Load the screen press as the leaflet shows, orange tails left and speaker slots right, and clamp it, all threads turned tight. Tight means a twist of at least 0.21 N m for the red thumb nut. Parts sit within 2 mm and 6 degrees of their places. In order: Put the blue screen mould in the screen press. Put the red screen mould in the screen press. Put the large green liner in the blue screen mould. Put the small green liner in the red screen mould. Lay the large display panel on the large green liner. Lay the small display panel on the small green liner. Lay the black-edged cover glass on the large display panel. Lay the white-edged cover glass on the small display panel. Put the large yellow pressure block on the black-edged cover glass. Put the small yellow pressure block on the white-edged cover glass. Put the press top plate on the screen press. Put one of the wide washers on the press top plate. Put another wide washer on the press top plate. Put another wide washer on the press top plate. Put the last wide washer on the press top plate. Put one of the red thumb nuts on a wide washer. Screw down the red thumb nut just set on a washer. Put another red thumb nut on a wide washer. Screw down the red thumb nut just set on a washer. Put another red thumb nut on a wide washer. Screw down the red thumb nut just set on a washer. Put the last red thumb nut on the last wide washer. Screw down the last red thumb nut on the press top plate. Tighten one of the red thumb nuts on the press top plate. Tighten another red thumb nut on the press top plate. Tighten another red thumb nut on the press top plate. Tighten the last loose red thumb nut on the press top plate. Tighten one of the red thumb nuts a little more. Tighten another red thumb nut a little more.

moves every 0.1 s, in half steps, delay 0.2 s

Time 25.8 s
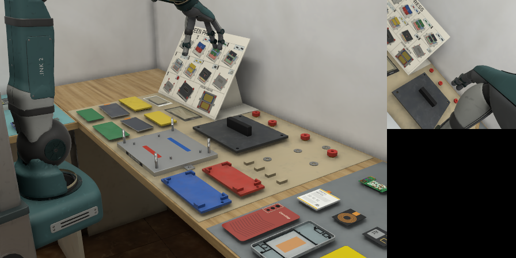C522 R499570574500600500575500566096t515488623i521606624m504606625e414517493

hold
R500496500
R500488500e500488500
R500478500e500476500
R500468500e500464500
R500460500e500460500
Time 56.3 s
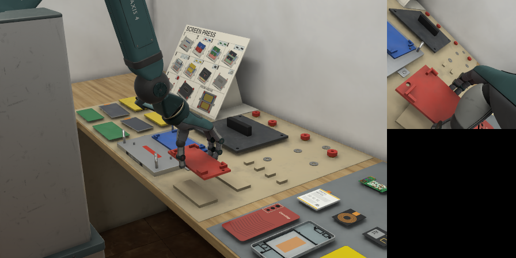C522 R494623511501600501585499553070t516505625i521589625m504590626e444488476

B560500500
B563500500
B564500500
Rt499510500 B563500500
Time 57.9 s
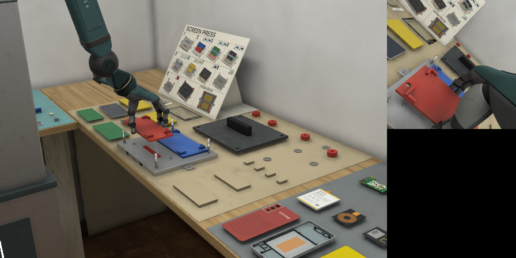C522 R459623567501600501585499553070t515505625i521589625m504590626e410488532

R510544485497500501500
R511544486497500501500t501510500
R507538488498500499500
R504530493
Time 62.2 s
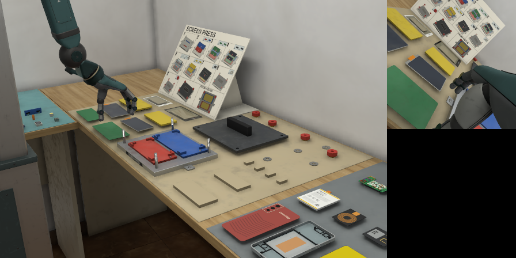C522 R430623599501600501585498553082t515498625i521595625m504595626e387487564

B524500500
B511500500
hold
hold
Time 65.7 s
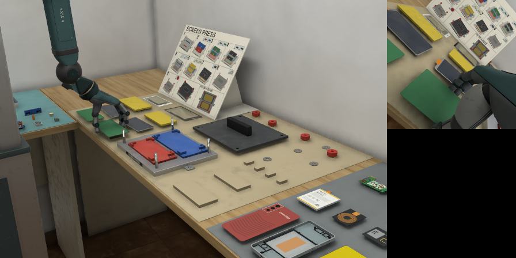C522 R423638612501600501585499553069t515504624i521587625m504588625e388499586

R556452535
R573474546
R579490547
R569498541
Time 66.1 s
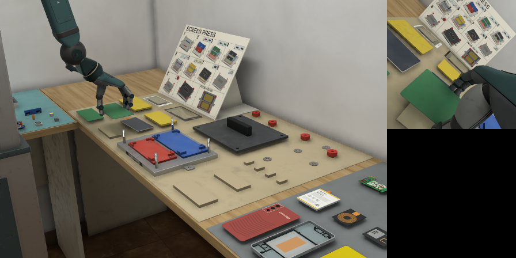C522 R429624616501600501585499553069t515504624i521587625m504588625e381489581

R555500532
R539500525
R525500516
R512500507
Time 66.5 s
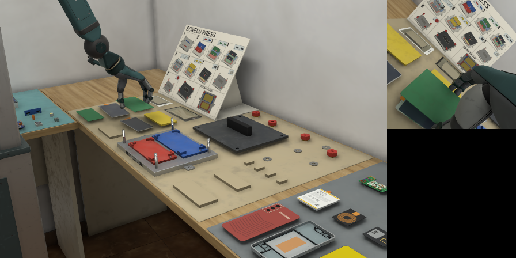C522 R444623625501600500585499553069t515504624i521587625m504588625e385494583

hold
R500498500501500498500
hold
R500500500
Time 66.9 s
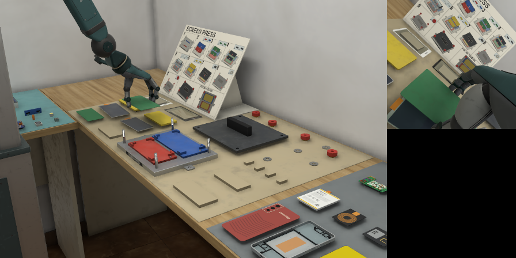C522 R448623627501600501585499553069t515504624i521587625m504588625e386496584

B493500500
B481500500
B468500500
B457500500
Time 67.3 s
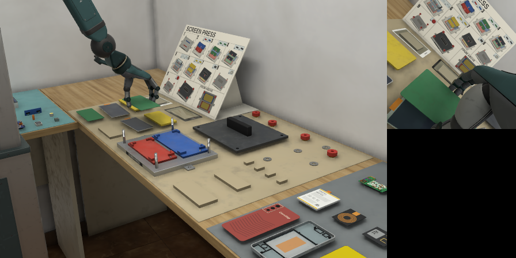C522 R448623626502600501585498553069t515504624i521587625m504588625e387496583

B448500499
B442500499
B438500499
B438500500
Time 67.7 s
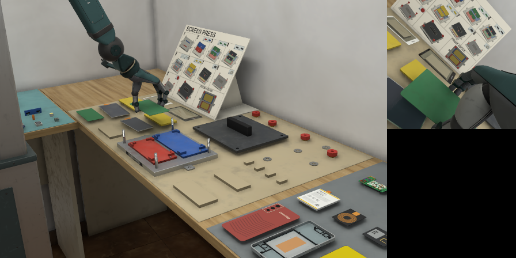C522 R458623611502600501585498553069t515504624i521587625m504588625e396496568

B441500500
B447500500
B455500499
B466500499
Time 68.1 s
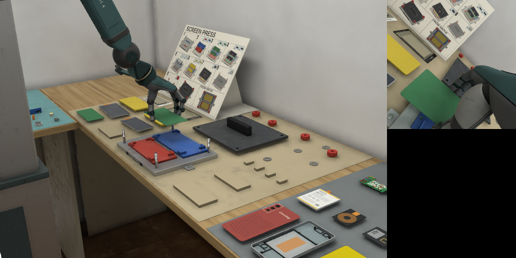C522 R472623588502600501585498553069t515504624i521587625m504588625e410496545

B478500500
B490500500
hold
hold
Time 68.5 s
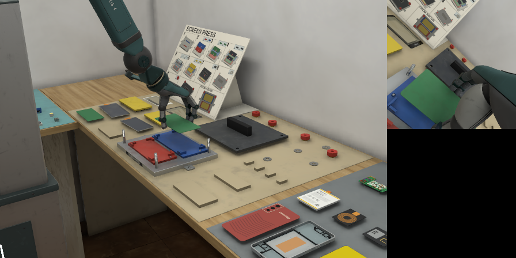C522 R481623575502600501585498553069t515504624i521587625m504588625e418496532

hold
hold
hold
hold
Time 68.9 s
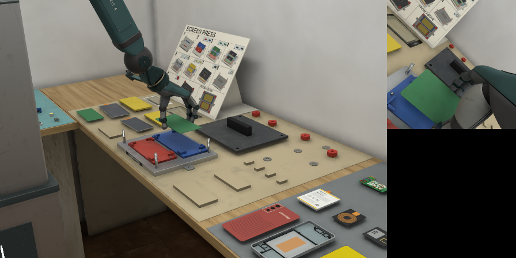C522 R481623574502600501585498553069t515504624i521587625m504588625e419496532

R499516502
R501532503
R501540506
R501538506
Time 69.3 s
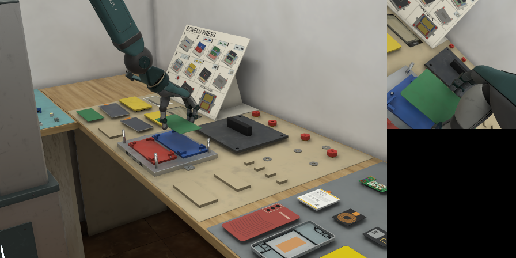C522 R481624574502600501585498553069t515504624i521587625m504588625e419496532

R499534502499500502500
R500528500
R500522500
R500518500
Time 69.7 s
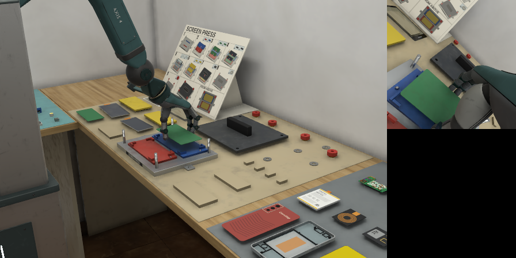C522 R481633575501600501585499553069t515504624i521587625m504588625e423502535

R500510500
hold
hold
Rt501504500i499497500
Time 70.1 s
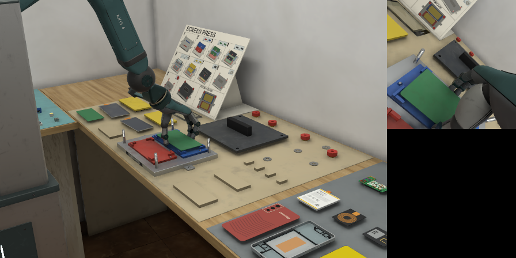C522 R481637575501600501585499553069t515504624i521587625m504588625e425505536

Rt500501500i500499500m500499500
Rt500499500i500501500m500501500
Rt500497500i500503500m500503500
Rt500495500i500505500m500506500
Rt500495500i500507500m500506500
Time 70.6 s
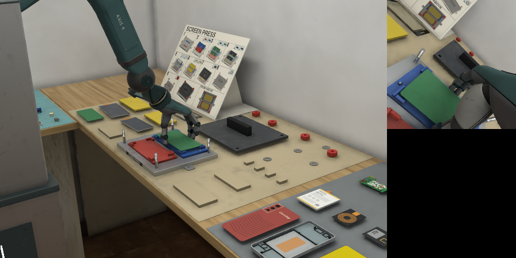C522 R481637575501600501585499553071t515503624i521588625m504589625e425505536

Rt500498500i500505500
Ri500502500
R500496500
R500476500
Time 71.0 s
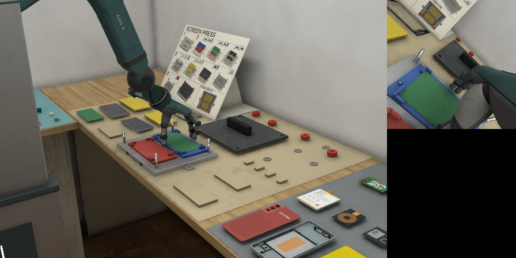C522 R481637575501600501585499553082t515498624i521595625m504595625e425505536

R495454497t500505500i500495500m500496500
R478440486501500498500t500506501i500496501m500498501
R458440473t500504500i500496500m500496500
R432462458t500504500i500497500m500499500
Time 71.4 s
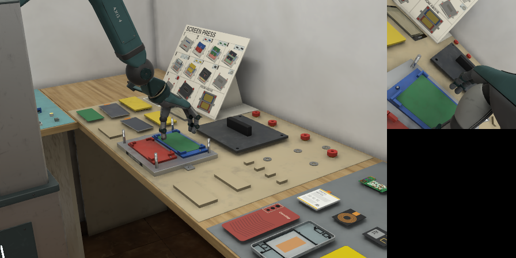C522 R480630575501600501585499553077t515501624i521592625m504593625e423501534

R415486447t500499500i500501500m500500499
R420498447t500499500i500501500m500499500
R432502455
R451502469
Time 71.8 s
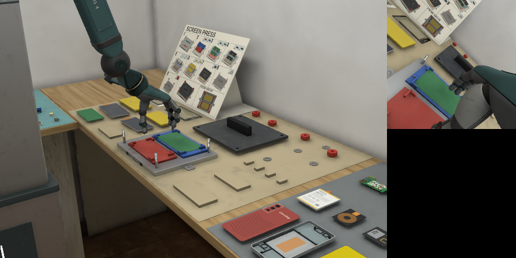C522 R465623565502600501585498553073t515504624i521591626m504592625e414490529

R469502481
R485502490
hold
hold
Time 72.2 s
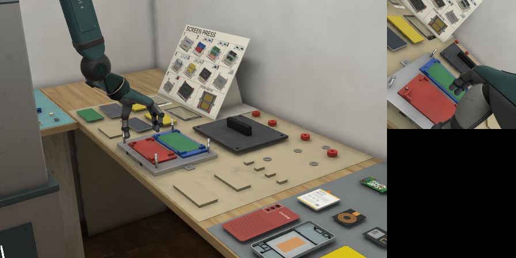C522 R455623559502600501585498553072t515503624i521590625m504590625e411487527

hold
B502500500
B508500500
B517500500
B527500500
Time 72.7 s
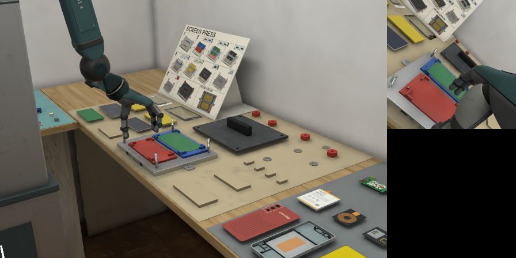C522 R455623559501600501585498553072t515503624i521591625m504590625e410487527

B535500500
B543500500
B550500500
B556500500
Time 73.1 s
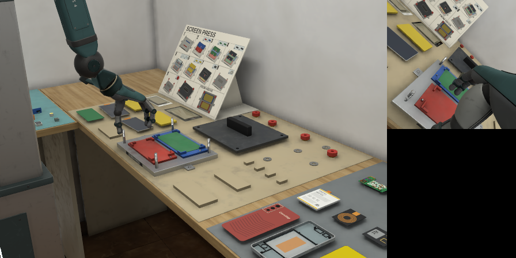C522 R448623570501600501585498553072t515503624i521591625m504590625e405487536

B561500500
B565500500
B567500500
B568500500
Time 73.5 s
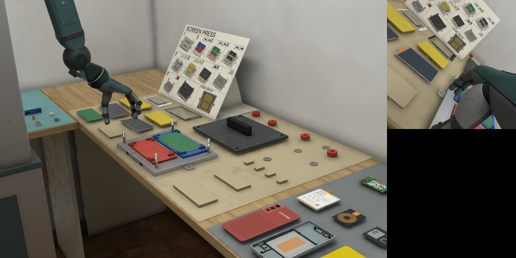C522 R435623592501600501585498553072t515503624i521591625m504590625e392487557

B569500500
B568500500
B565500500
B562500500
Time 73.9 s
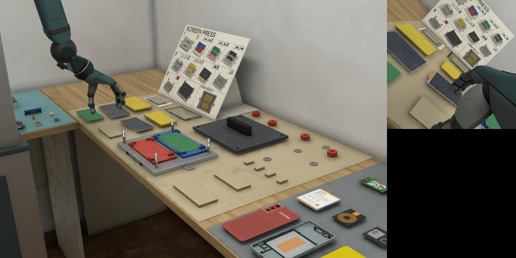C522 R419623617501600501585498553072t515503624i521591625m504590625e377487582

B557500500
B551500500
B544500500
B536500500
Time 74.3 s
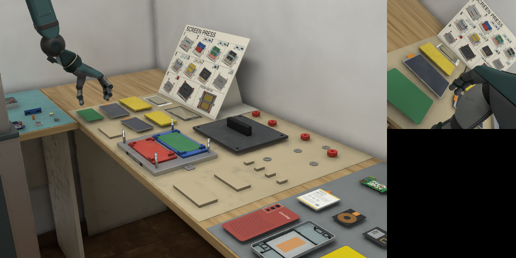C522 R405623640502600501585498553072t515503624i521591625m504590625e362487605

B528500500
B520500500
B511500500
hold
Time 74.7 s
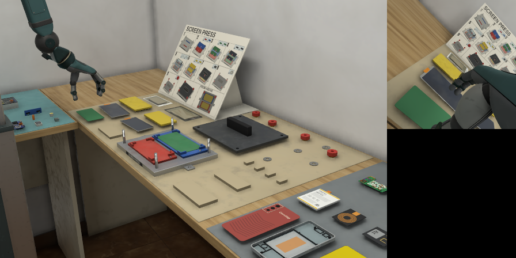C522 R397623652502600501585498553072t515503624i521591625m504590625e354487619

hold
hold
hold
R500516500
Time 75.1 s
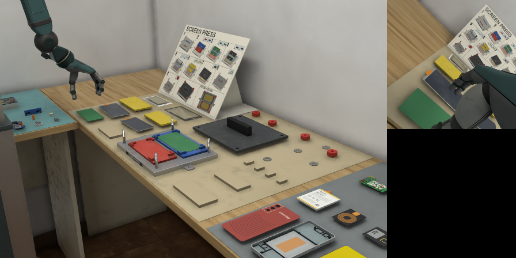C522 R397623654501600501585498553072t515503624i521591625m504590625e352487622

R504534498
R506550499
R506558499500502500500
R503554499
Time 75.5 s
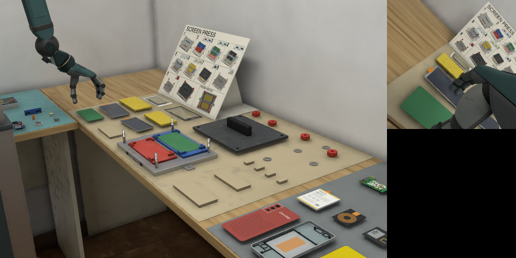C522 R397628653501600501585498553072t515503624i521591625m504590625e355489623

R501544498
R498534499
R500524500
hold
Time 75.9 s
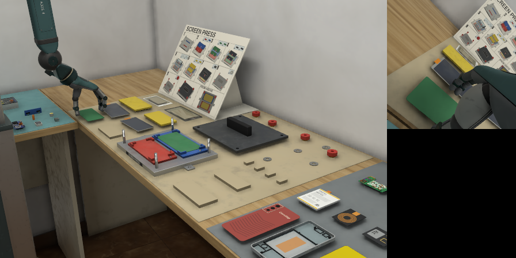C522 R398639653501600501585499552072t515503624i521591625m504590625e363499628

hold
R498500499t500505500i500495500m500495500
hold
R500500500i500495500m500495500
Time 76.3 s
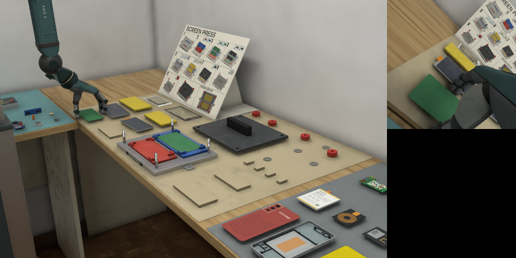C522 R398641653501600501585498552072t515503624i521590625m504590625e365502629

Rt500505500i500495500m500495500
Ri500495500m500495500
Rt500504500i500495500m500495500
Rt500501500i500499500m500499500
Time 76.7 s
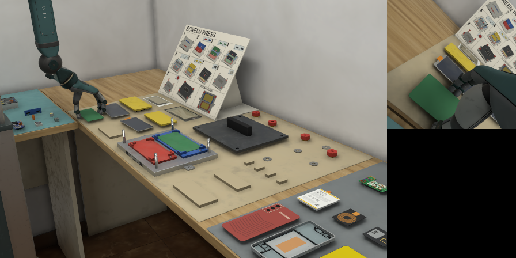C522 R398641653501600501585498552061t515508624i521583625m504583625e365502629

Rt500506500i500498500
hold
Rt500507500i500497500m500498500
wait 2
R500484500
R500466500
R500444500
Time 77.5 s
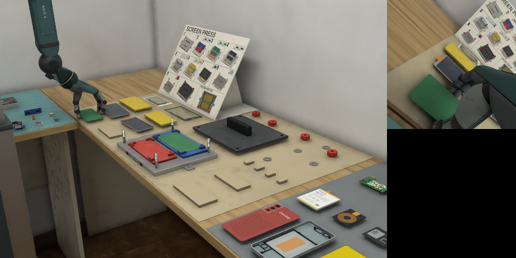C522 R398641653501600501585498552059t515509624i521582626m504583626e365502629

R503428502
R514434511
R523452519500498500500
R524472522
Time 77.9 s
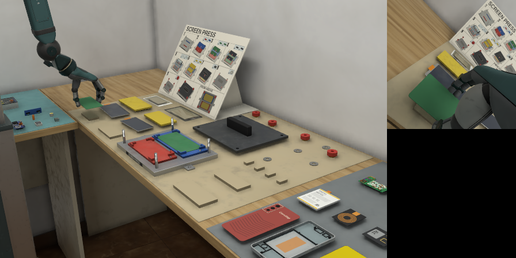C522 R398628654502600501585498552059t515509624i521582626m504583626e358492624

R520490517
R512496510
hold
hold
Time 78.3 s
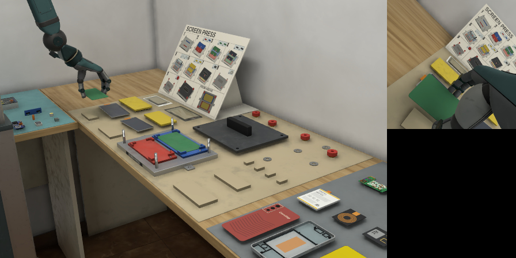C522 R403623658502600501585498553059t515509624i521582626m504583626e354488623

hold
B498500500
B492500500
B482500500
B473500500
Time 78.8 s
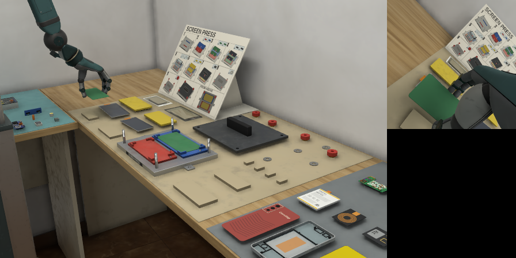C522 R403623658502600501585498553059t515509624i521582626m504583626e354488622

B464500500
R500500500 B456500500
B449500500
B443500500
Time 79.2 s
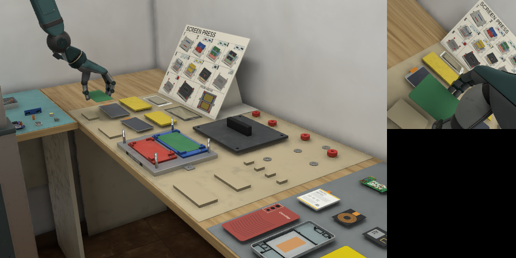C522 R409623648502600501585498553059t515509624i521582626m504583626e360488613

B438500500
B435500500
B432500500
B431500499
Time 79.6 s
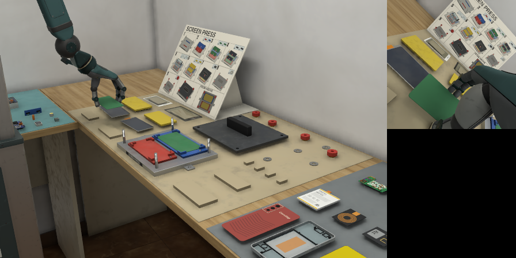C522 R422623627502600501585498553059t515509624i521582626m504583626e373488592

B431500499
B434500500
B436500500
B441500500
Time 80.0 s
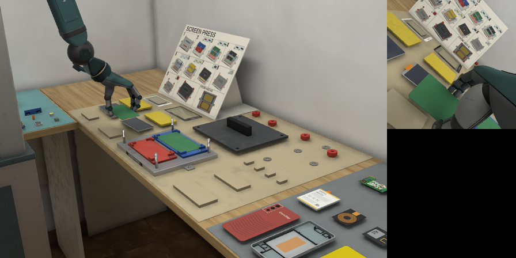C522 R438623602501600501585498553059t515509624i521582626m504583626e388488567

B446500500
B452500500
B460500500
B468500500
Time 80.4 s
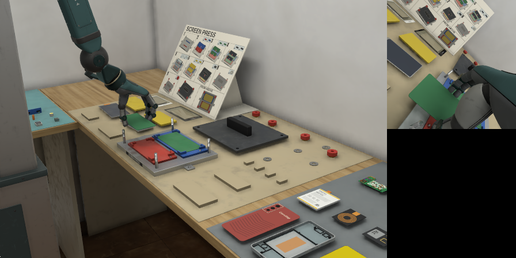C522 R452623579501600501585498553059t515509624i521582626m504583626e402488544

B477500500
B487500500
hold
hold
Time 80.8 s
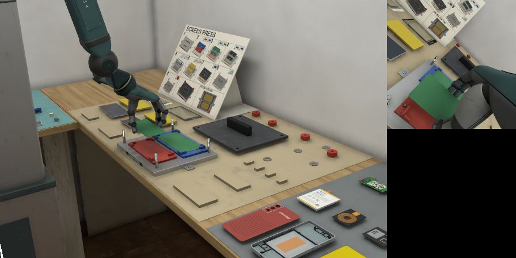C522 R459623567501600501585498553059t515509624i521582626m504583626e410488532

hold
hold
hold
hold
